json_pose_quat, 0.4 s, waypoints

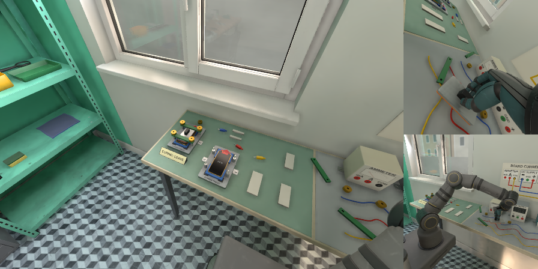R 376 -303 83, 1 0 -100, 81 59 0, 10, tips 13 26 104, 18 49 105, 3 49 105. Base. Head 26 45. Camera 12 194 593, 63 31 -71, 44 -90 0
{"arm": {"position": [0.376, -0.303, 0.083], "rotation": [0.004, 0.453, 0.892, 0.000], "gripper": 0.010, "thumb": [0.013, 0.026, 0.104], "index": [0.018, 0.049, 0.105], "middle": [0.003, 0.049, 0.105]}, "base": [0.000, 0.000, 0.000], "head": [0.459, 0.794]}

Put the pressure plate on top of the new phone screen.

{"arm": {"position": [0.381, -0.178, 0.090], "rotation": [-0.001, 0.366, 0.931, 0.002], "gripper": 0.000, "thumb": [0.013, 0.033, 0.103], "index": [0.017, 0.045, 0.104], "middle": [0.003, 0.045, 0.103]}, "head": [0.457, 0.794]}
